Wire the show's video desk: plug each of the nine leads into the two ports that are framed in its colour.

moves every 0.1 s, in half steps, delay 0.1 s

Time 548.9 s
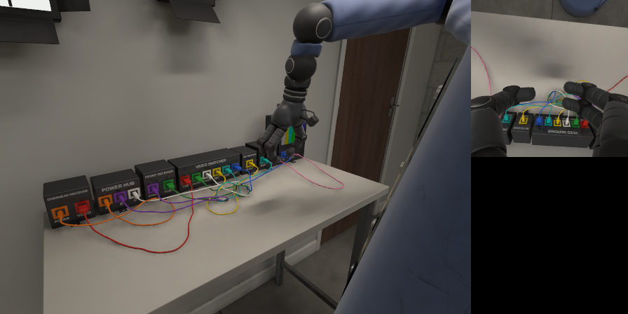C519 R532562429490598515420500441045t500465659i515533660m485533660e642452441

R483492464e480490502
Re496502502
R499498494
hold
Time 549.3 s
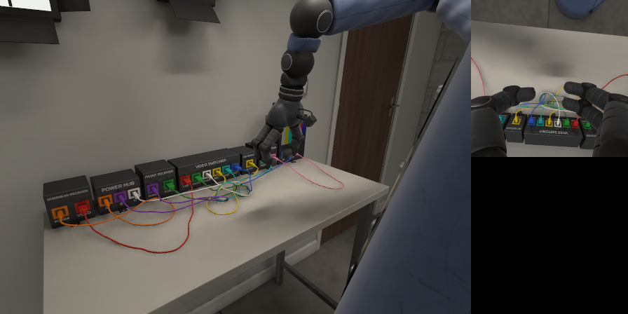C519 R528560421490598514420500441045t500465659i515533660m485533660e635447441

hold
R482502506501500496500t500496506i500509512m500509512
R461508520501500493500t500488516i500512516m500512516
R436516539500502490500t500486516
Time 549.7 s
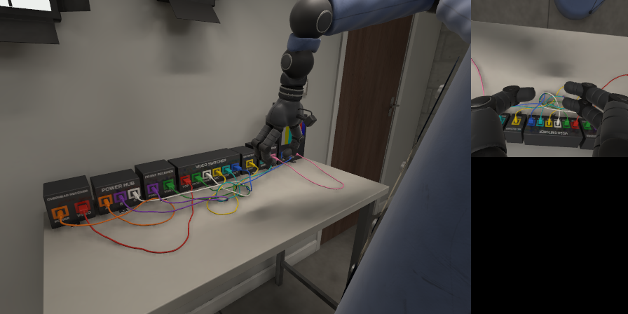C519 R528561421490599514420501441049t500464660i515536664m485536664e633446442

R419520551501504488500i500508507m500508507e398496519
R407524560503504487500e378494516
R402524563503502487500e372496511
R401524565501502486500t500499499
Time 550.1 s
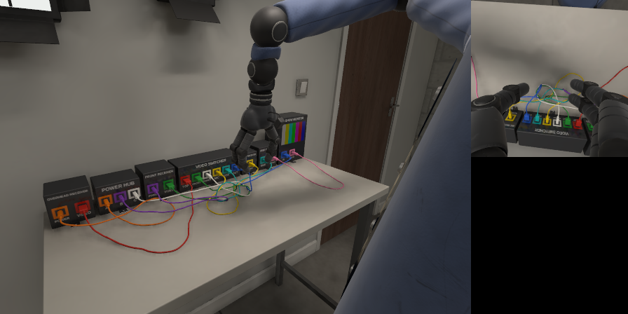C519 R512565432499599514419508442077t500450677i515549678m485549678e611445445

R400526566501504486500t500499500
R403528566503504487500e368518500
R411532562504502488500e377516492
R428534553503500492500e394502483
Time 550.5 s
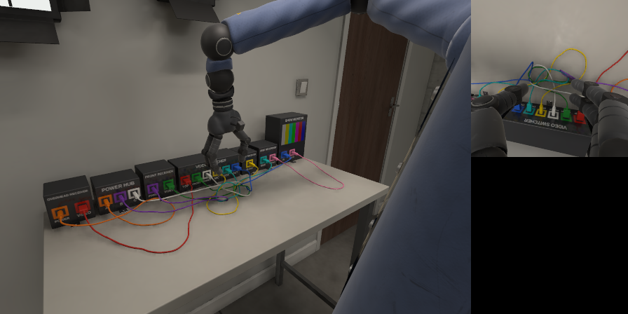C519 R492572446511598513419517444078t500449677i515550678m485550678e582446446

R448538543504500495500e417502483
R468528531e452510493
R482524519502500501500e473520502
R494512511
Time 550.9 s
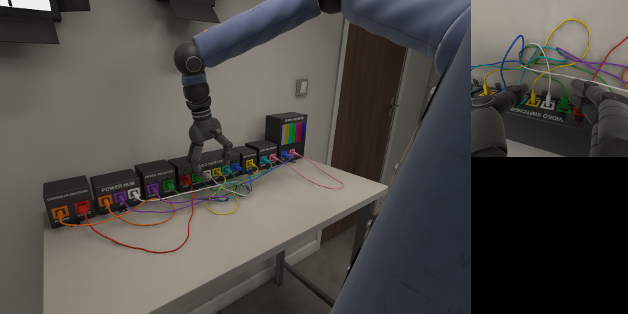C519 R480580456516598514420521445079t500449677i515550678m485550678e564447443

hold
hold
hold
hold
